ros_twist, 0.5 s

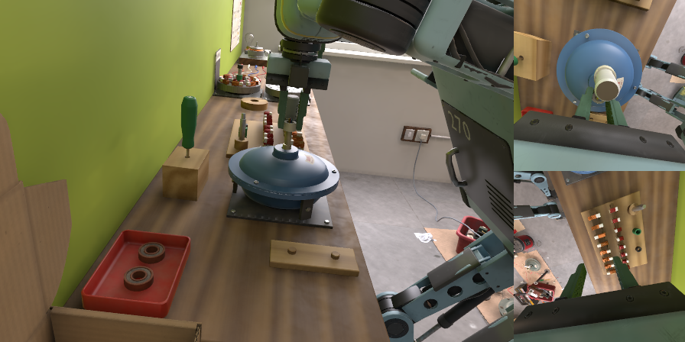R 399 -335 251, 0 -1 -100, 100 -5 0, 50. L 439 -33 167, 1 -1 -100, -100 -3 0, 24. Base. Camera 484 689 387, 1 -91 -42, -99 -6 9

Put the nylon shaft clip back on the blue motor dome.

right_twist: {linear: {x: 0.000, y: 0.000, z: 0.000}, angular: {x: 0.00, y: 0.00, z: 0.00}}
right_gripper: {position: 0.050}
left_twist: {linear: {x: 0.000, y: -0.001, z: -0.056}, angular: {x: 0.00, y: 0.00, z: 0.00}}
left_gripper: {position: 0.000}
cmd_vel: {linear: {x: 0.000, y: 0.000}, angular: {z: 0.000}}
